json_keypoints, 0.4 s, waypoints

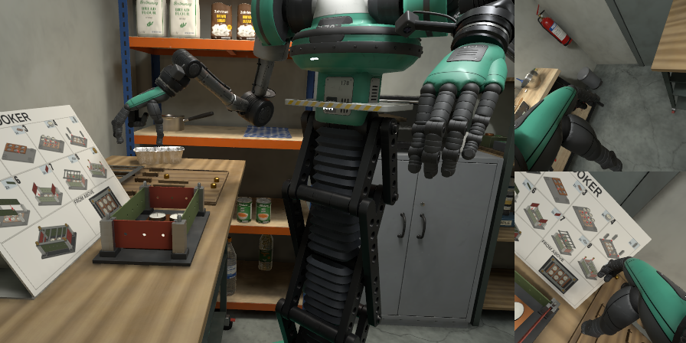R 383 -344 1048, 6 -4 -100, 79 -61 7, 78, tips 15 0 125, 23 93 125, 6 93 126, -10 40 66, -21 39 59. L 392 337 1113, 0 1 -100, -100 1 0, 96, tips 15 12 123, 21 -106 124, 4 -106 125, -13 -107 122, -28 -104 102. Base. Camera 852 445 1191, -74 -63 -24, -66 75 3
{"right": {"points": [375.8, -339.9, 1167.4, 344.4, -314.0, 1044.3, 421.5, -374.2, 1051.0], "thumb": [15.1, 0.0, 124.7], "index": [23.3, 92.8, 125.1], "middle": [6.1, 93.3, 125.6], "ring": [-9.6, 40.1, 65.7], "little": [-21.3, 38.7, 59.1]}, "left": {"points": [392.7, 335.5, 1233.4, 334.5, 337.0, 1113.6, 450.5, 336.1, 1113.3], "thumb": [15.0, 12.0, 123.1], "index": [21.1, -105.7, 124.2], "middle": [4.0, -106.2, 125.3], "ring": [-12.6, -106.9, 121.5], "little": [-28.1, -104.4, 102.2]}, "base": [0.0, 0.0, 0.000]}

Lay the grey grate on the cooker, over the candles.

{"right": {"points": [344.7, -423.1, 1166.7, 327.6, -384.0, 1044.3, 369.2, -472.5, 1049.3], "thumb": [15.2, 0.1, 124.7], "middle": [6.1, 93.5, 125.6], "ring": [-9.7, 40.2, 65.0], "little": [-21.1, 38.7, 59.1]}, "left": {"points": [392.9, 335.8, 1233.4, 334.6, 337.2, 1113.5, 450.6, 336.3, 1113.2]}, "base": [0.1, 0.1, 0.000]}
